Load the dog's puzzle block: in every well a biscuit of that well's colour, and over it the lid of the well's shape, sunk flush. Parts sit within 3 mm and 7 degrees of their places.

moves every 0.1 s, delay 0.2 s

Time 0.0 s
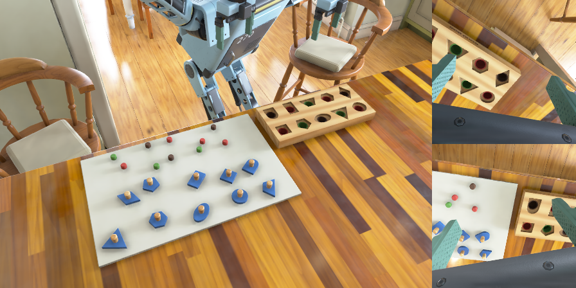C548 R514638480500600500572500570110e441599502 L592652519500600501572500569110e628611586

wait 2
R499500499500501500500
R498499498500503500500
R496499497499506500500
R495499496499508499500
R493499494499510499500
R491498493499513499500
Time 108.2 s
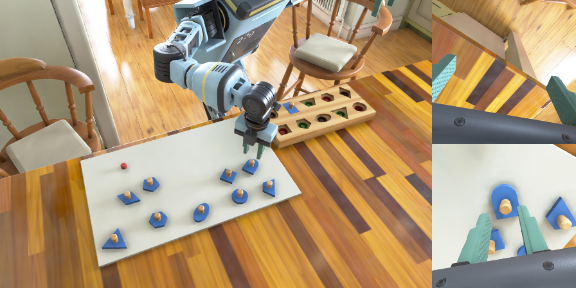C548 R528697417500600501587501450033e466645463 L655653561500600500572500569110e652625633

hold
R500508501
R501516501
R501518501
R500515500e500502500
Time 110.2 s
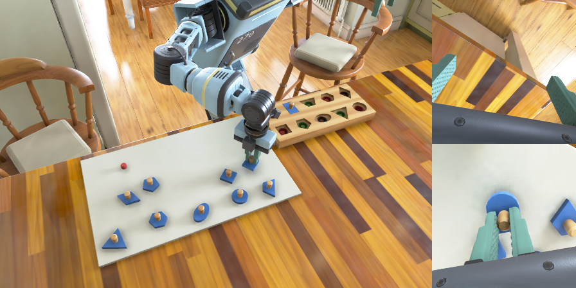C548 R528702417500600500584500446015e465646462 L655653561500600500572500569110e653625634

R504482509500518500500
R504483512501518500500
R505486514501518500500
R506490516500518500500e498492502
R507492517500518500500
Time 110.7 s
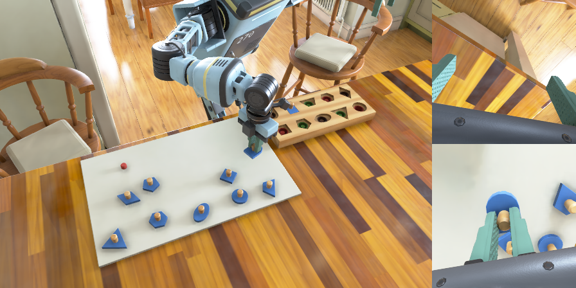C548 R530692422500600501561501421015e464643463 L655653561500600500572500569110e653625634

R507494518500518500500
R507496519500518500500
R507498519500518500500
R507499519501518500500
R507500519501519500500
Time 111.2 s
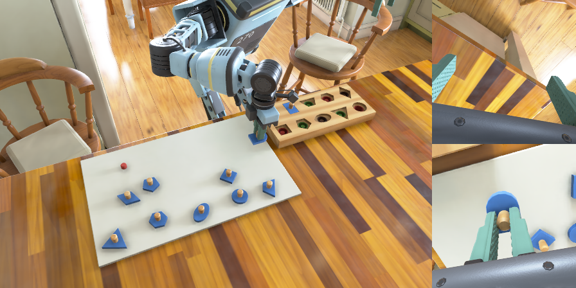C548 R533689432500600500531500405015e463640464 L655653561500600500572500569110e653625633

R508500520500519500500
R508500520500518500500
R507500519500518500500
R507500519501518500500
R508500519501518500500e502493501
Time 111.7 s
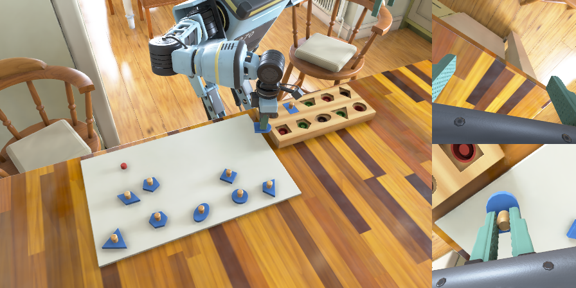C548 R537689443500600500496500400015e463640464 L655653561500600500572500569110e653625633

R508500519500518500500e502493501
R507500519500518500500
R507501519500518500500
R508500519500518500500
R508500519500518500500
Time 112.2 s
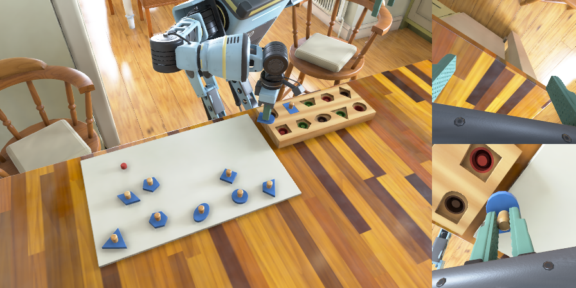C548 R541689453500600500463500407015e465638464 L655653561500600500572500569110e653625634

R507501519500518500500
R507503519500519500500
R507505519501519500500
R507506518501518500500
R506509517500518500500e506496500
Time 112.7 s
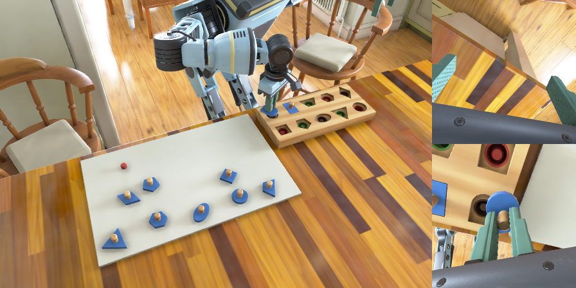C548 R545690464500600501433500426015e468636464 L655653561500600500572500569110e653625634

R506511515500518500500e506496500
R504512511500518500500e505500499
R503513506500518500500e504501499
R501510503500514500500
R500506501500510500500
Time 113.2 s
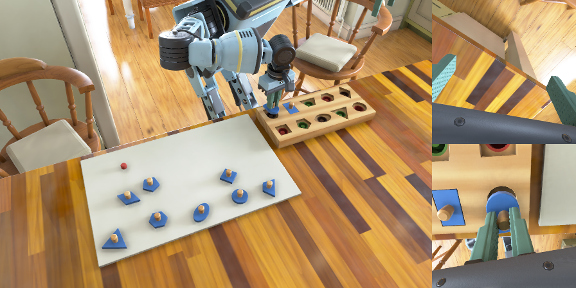C548 R548696471500600500412500453015e471635464 L655653561500600500572500569110e652625633

R500503500
R500501500500502500500
hold
hold
R500503500
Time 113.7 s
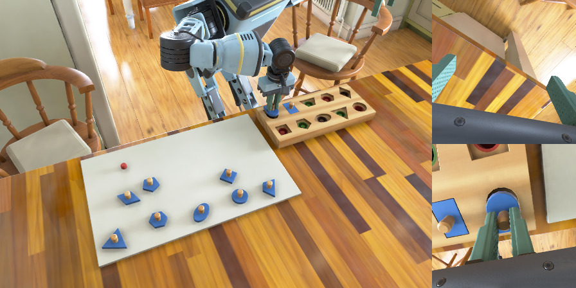C548 R548698471500600500408500462015e471636463 L655653561500600500572500569110e652625633

R500506500500501500500
R500508500
R500508500
R500507500
R500506499
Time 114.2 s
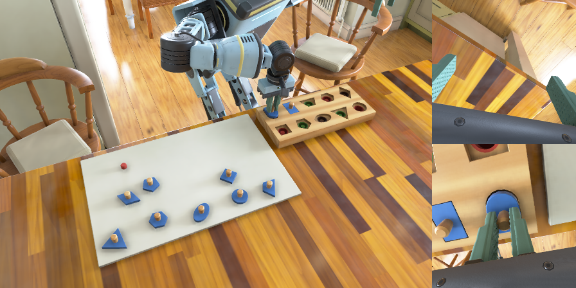C548 R548701471500600500407500462015e471637463 L655653561500600500573500569110e653625633

R500504500
hold
hold
R500501500500500500513
hold
hold
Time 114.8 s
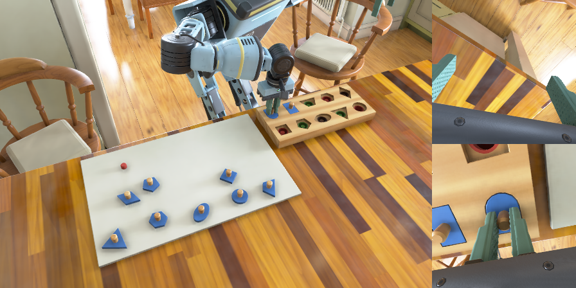C548 R548702471500600500407500462015e471638463 L655653561500600500573500569110e653625633

hold
R500493500
R500482500
R500476500
R500477500
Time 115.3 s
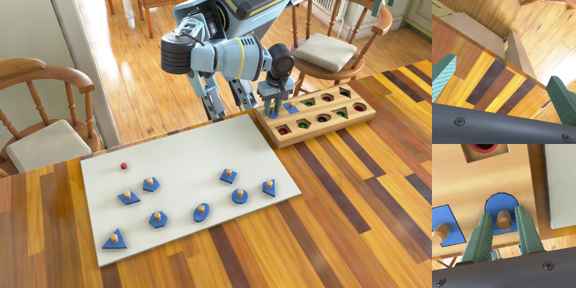C548 R548700471500600500407500462028e471637463 L655653561500600500572500569110e653625633

R500483500
R500489500
R500494500
hold
hold
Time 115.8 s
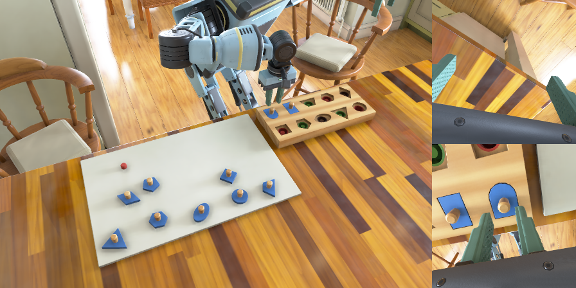C548 R548691471500600500407500462028e471634464 L655653561500600500572500569110e653625633

hold
B502498500
B507494502
B515487504
B522480505
B529474506
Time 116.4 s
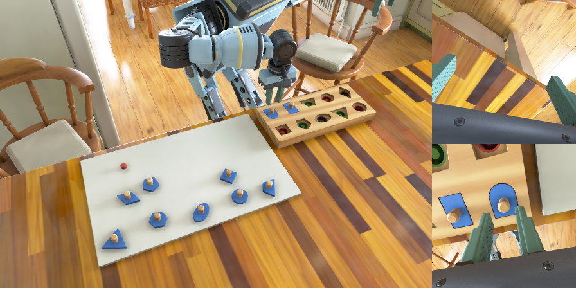C548 R549690469500600500408500462028e472634460 L655653560500600500572500569110e653625630

B534470507
B536468508
B537467508
B536468508
B534470508
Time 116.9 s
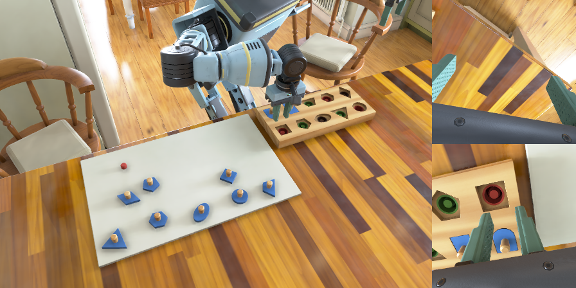C548 R553691449500600500408500460028e475634440 L657653542500600500571500571110e653625614

B529474507
B524479506
B517485504
B509491502
hold
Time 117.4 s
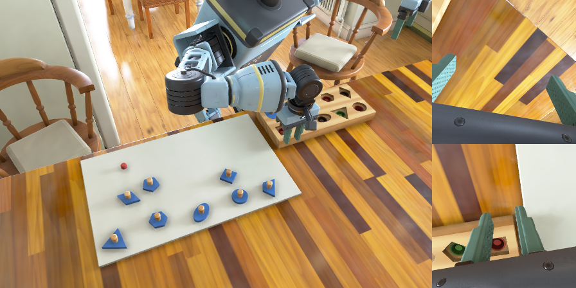C548 R558691425500600501410500457028e481634413 L660653521500600500569500573110e653625593

hold
hold
hold
hold
hold
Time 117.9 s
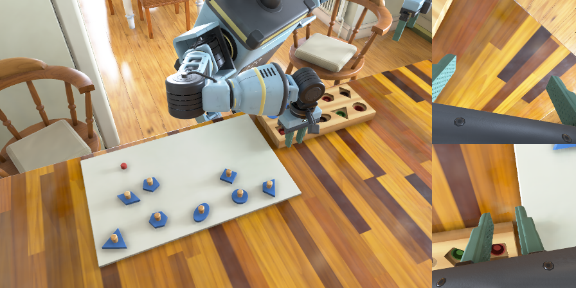C548 R558690424500600500410500457028e481634412 L660653521500600500568500573110e653625592

hold
hold
hold
R489500499500500500505 L506500509
R476501499 L512500520
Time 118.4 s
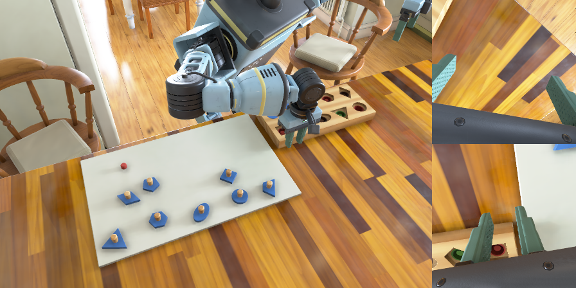C548 R558691424500600500410500457028e481634412 L660653520500600500568500573110e653625592

R462501498 L518500532
R453500498 L522500540
R448501498 L522501539
R447501497 L520501534e496507524
R447501496 L514501524
